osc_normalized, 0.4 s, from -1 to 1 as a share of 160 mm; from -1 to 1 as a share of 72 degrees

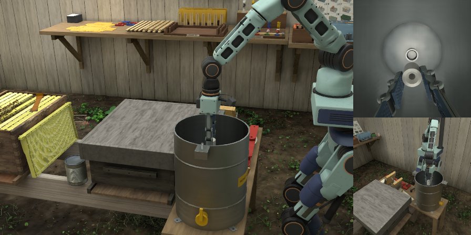R 468 265 316, -1 0 -100, 0 100 0, 34. Base. Camera 232 1605 1000, 24 -88 -40, -97 -25 -2

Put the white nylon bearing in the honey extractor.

[-0.002, -0.003, -0.522, 0.000, 0.000, 0.000, 1.00, 0.000, 0.000, 0.000]
